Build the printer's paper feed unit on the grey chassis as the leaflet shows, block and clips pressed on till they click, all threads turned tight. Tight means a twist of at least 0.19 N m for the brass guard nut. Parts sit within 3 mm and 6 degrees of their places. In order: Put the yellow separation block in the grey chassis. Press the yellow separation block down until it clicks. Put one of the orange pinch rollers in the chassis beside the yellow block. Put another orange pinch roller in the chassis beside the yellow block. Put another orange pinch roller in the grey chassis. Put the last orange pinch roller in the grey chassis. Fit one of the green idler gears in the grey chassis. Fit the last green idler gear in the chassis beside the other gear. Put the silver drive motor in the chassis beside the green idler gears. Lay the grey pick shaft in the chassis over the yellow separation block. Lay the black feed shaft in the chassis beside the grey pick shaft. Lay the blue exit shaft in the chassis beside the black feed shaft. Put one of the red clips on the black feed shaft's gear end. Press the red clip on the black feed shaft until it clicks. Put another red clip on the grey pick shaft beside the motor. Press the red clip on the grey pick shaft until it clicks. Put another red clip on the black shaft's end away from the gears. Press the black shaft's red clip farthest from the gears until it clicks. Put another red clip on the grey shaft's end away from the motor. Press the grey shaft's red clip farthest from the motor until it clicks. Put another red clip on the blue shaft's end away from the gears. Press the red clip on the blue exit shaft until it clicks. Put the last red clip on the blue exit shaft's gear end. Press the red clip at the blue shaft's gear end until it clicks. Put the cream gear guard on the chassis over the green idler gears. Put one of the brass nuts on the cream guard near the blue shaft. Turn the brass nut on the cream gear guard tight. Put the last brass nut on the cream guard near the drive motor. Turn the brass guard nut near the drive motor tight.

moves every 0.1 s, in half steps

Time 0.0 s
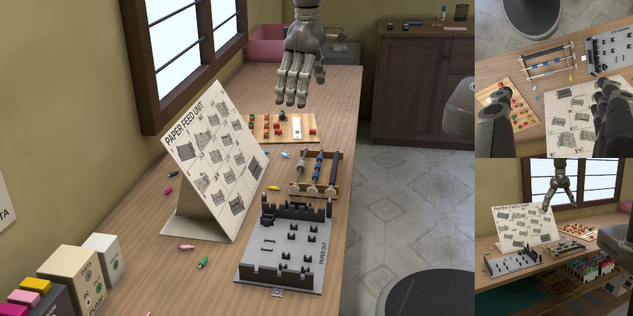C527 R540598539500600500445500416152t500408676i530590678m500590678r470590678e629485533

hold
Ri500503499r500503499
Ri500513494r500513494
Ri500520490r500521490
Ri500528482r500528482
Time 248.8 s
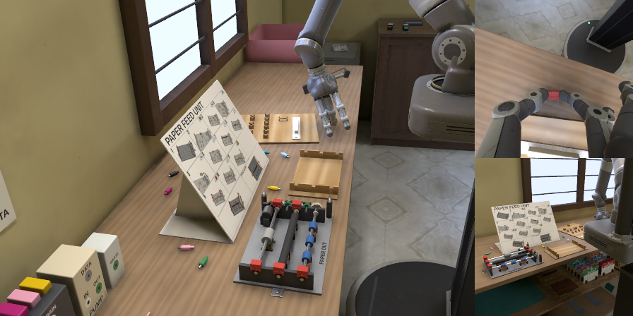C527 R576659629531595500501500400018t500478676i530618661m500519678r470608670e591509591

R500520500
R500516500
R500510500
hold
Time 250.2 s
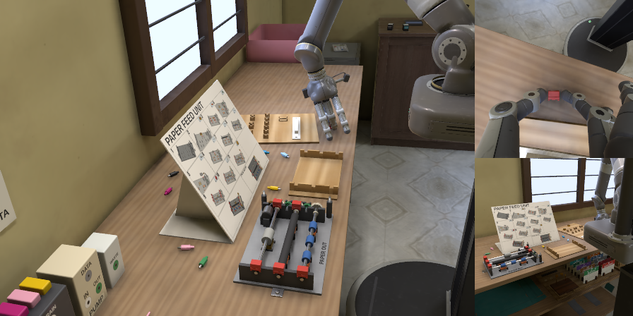C527 R576663628531595500501500400027t500474676i530618662m500524678r470607671e589512592

Rr500501499
Rm500501500
hold
Rr500503498
Rt500499501r500503498
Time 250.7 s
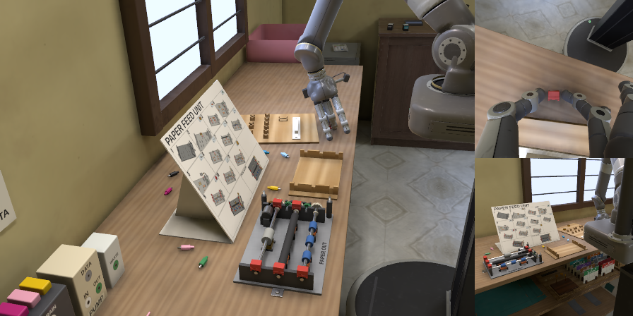C527 R576663628531595500501500400030t500472676i530618662m500525678r470604673e589512592

hold
R500500500r500504497
R500494500r500505497
R500484500
R500468500t500501500i500502499r500509494
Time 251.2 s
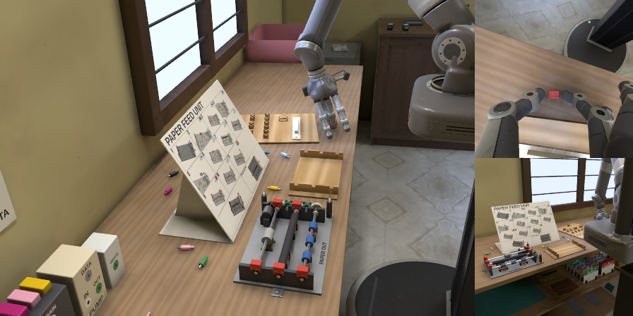C527 R576660628531595500501500400031t500471676i530618662m500525678r470607671e590511591

R500458500t500502500i500504497r500508494
R500472500i500505496r500514489
Ri500504497r500512491
Rr500510492
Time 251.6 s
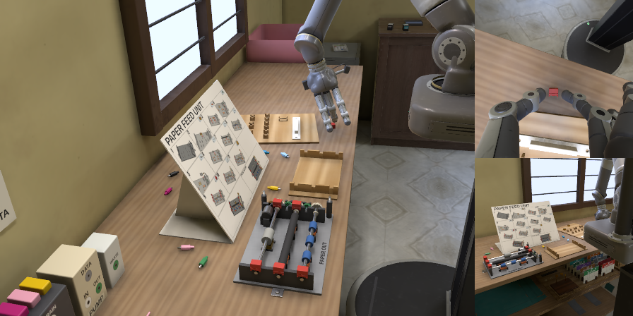C527 R576655628531595500501500400029t500473676i530624658m500525678r470618663e593507589

Rr500505496
R502498500499500504500r500506495
R504496501499500518500
R508492499498500532500
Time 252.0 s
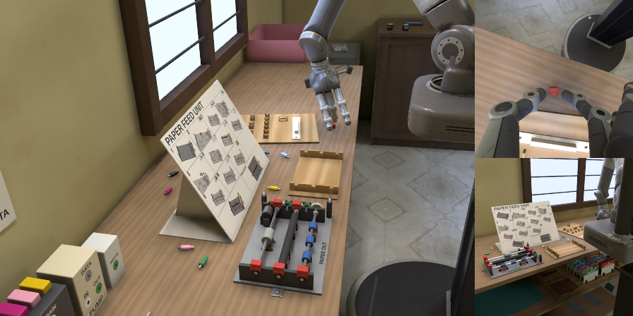C527 R576655629522598500501499400029t500473676i530624657m500525678r470623659e596505590

R508490499498500536500e572468507
R508492499496500534500i500501499e569476510
R506494501496500532500
R506494501496500532500
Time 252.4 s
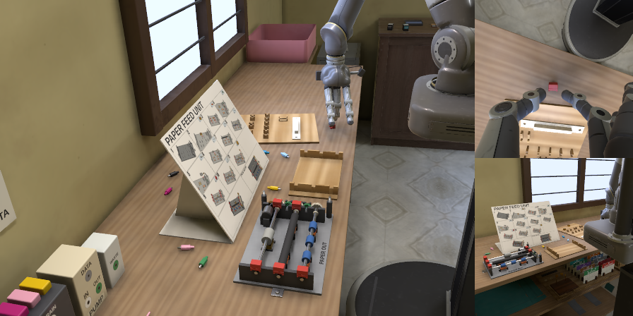C527 R577653628497600497501497400029t500473676i530625657m500525678r470623658e611500592

R508494501497500530500
R506496499497500528500
R504496499497500528500
R506496499497500528500
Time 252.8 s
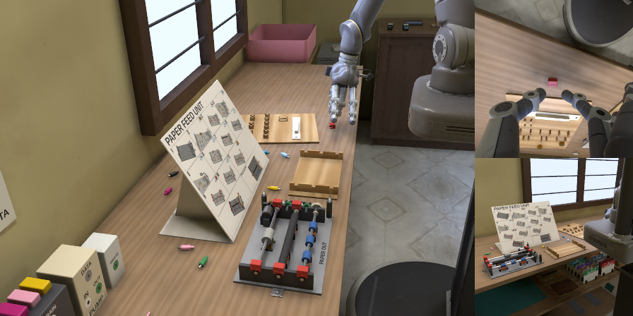C527 R578652628477597496502496400029t500473676i530625656m500525678r470623658e629500598

R506496501497500528500
R506498501497500526500
R506508501498500524500
R504518501498500520500
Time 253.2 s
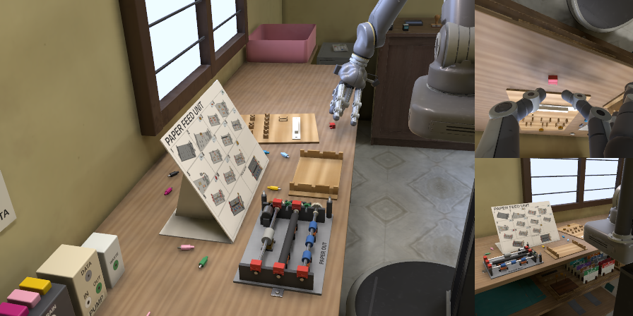C527 R579653628460591494503495400029t500473676i530625656m500525678r470623658e649505604

R500512500500500512500
hold
hold
hold
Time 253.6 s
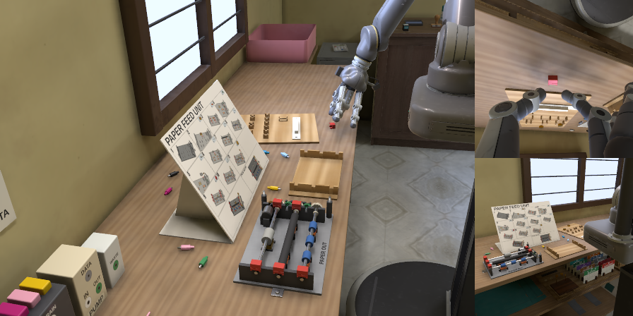C527 R578654628456590494503495400029t500473676i530625656m500525678r470623658e655509606

hold
R502502500
R500510500
R500520500e507520518
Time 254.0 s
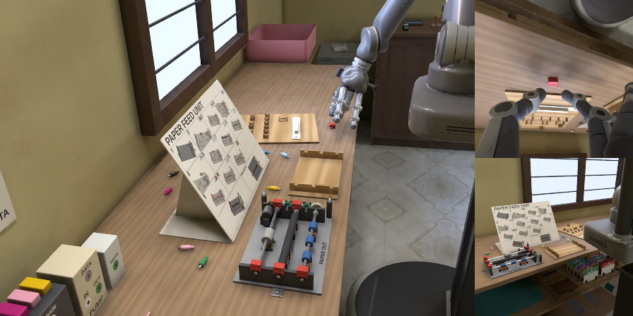C527 R578655628456590494503495400029t500473676i530625656m500525678r470623658e656509607

R500530500498498500500
R500534500
R500528500
R500518500e506518513
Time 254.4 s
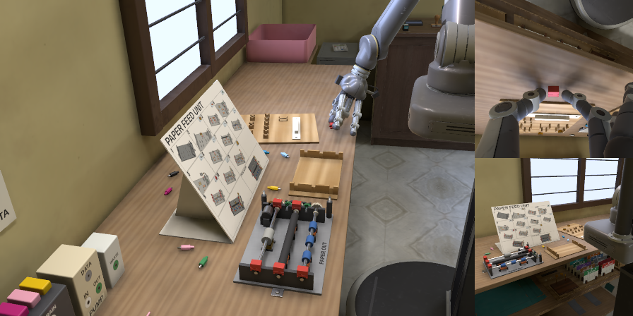C527 R578662629457590493504494400029t500473676i530625656m500525678r470623658e656515612

R500510498
R500504498
hold
Rt500499500
Rt500504500m500495500
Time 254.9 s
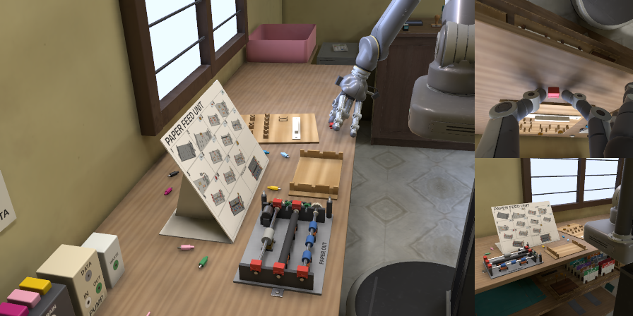C527 R578662629456590494504495400028t500473676i530625656m500525678r470623658e657516613

Rt500505500m500494500
hold
Rt500505500m500494500
Rt500506500m500494500
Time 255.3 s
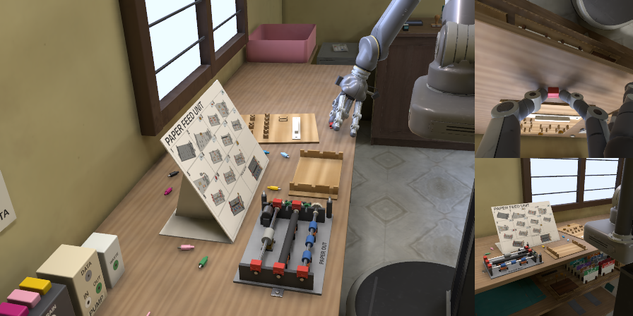C527 R578662629456590494504495400020t500476676i530625656m500519679r470623658e657516613

Rt500502499m500497499
Rt500504498i500497503m500494497r500500499
Rt500507497i500493506m500489495r500496503
R500502498t500509497m500488495r500492507
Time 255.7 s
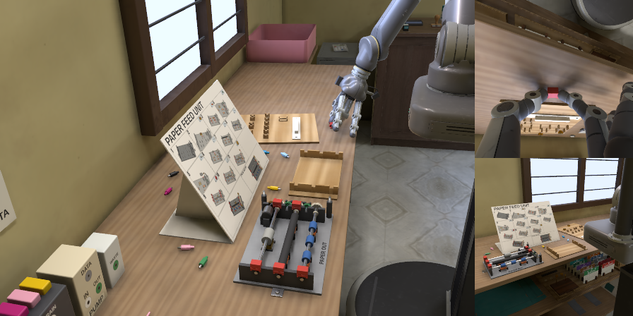C527 R578662629456590494504495400018t500476676i530623659m500518678r470620661e657516613

R500496498i500493506r500492506
R500486498i500492506r500494504
R500468500t500506498i500492506m500493497r500495504e515482482
R500458500t500504499i500493505m500496499r500495503e523478476
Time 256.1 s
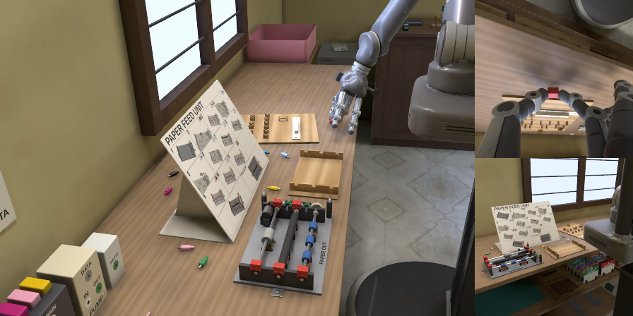C527 R578657629457590494504495400017t500477676i530612667m500518678r470611668e659514611

R500472498i500495503r500497502
Rm500494498r500500499
Rt500503499m500494498r500499500
Ri500498501
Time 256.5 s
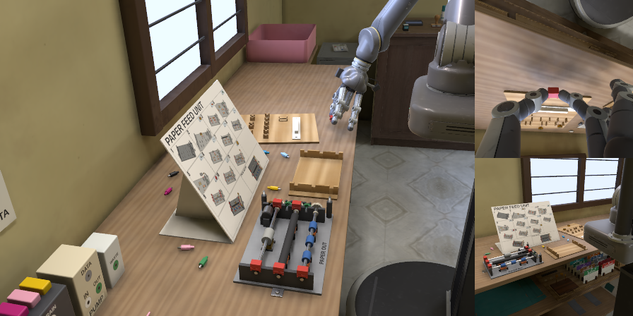C527 R578655628457590493504494400018t500477676i530608669m500519678r470608669e660512609

Ri500498501r500498501
hold
Ri500505497r500505497
hold
hold
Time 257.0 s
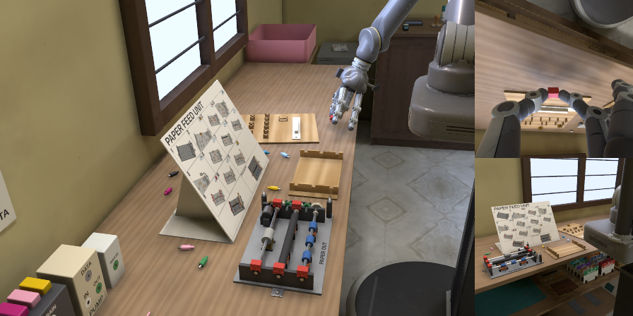C527 R578655628457590493504494400018t500477676i530610668m500519678r470610668e660512609

Ri500505496r500505496
Ri500505496r500505496
Ri500505496r500505496
Ri500505496r500505496
hold
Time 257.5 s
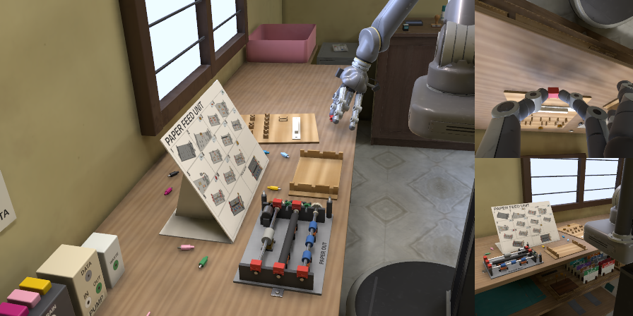C527 R578655628457590493504494400018t500477676i530617663m500519678r470617663e660512609

hold
hold
R496498499501500486500
R494498501499498469500e395458483
R488496500501498462500e382462479
